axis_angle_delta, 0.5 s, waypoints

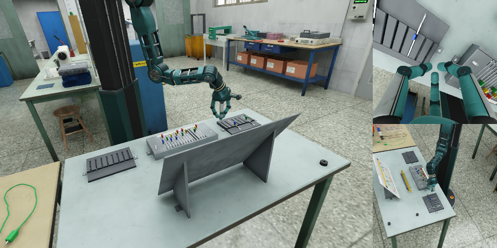R 442 17 895, -1 -2 -100, -74 -68 2, 14, tips 0 -15 152, 13 8 152, -13 8 152. Base. Camera 568 -937 1375, -28 83 -48, 96 28 -6

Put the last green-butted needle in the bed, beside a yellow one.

position: 11.7 9.0 -0.4; rotation: 0.03 -0.04 -1.00 20.8; gripper: 1.4; thumb: 0.0 0.0 0.0; index: 0.0 0.0 0.0; middle: 0.0 0.0 -0.1
base: 0.0 0.0 0.0
